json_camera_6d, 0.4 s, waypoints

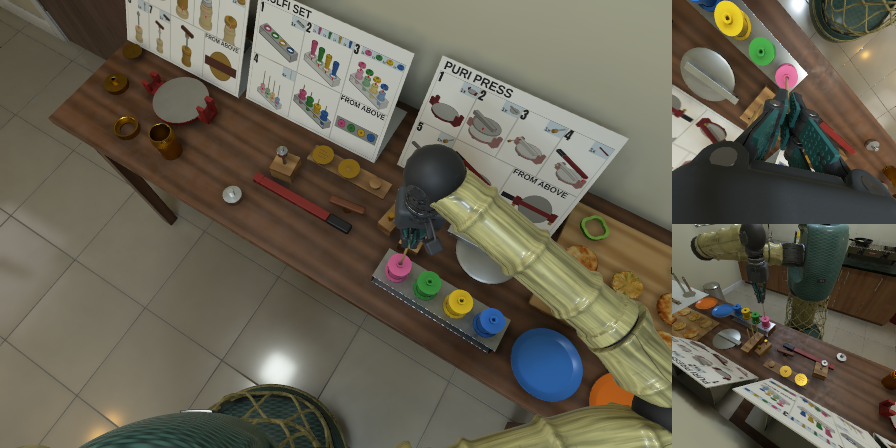R 142 18 847, 1 38 92, -99 -9 5, 3. Base. Camera 1043, -1 -38 -93
{"arm": {"position": [0.142, 0.018, 0.847], "rotation": [-0.102, 0.920, -0.377, -0.995, -0.090, 0.049], "gripper": 0.003}, "base": [0.000, 0.000, 0.000]}

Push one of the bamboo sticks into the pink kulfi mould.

{"arm": {"position": [0.142, 0.035, 0.888], "rotation": [-0.102, 0.921, -0.377, -0.995, -0.090, 0.048], "gripper": 0.000}, "base": [0.000, 0.000, 0.000]}
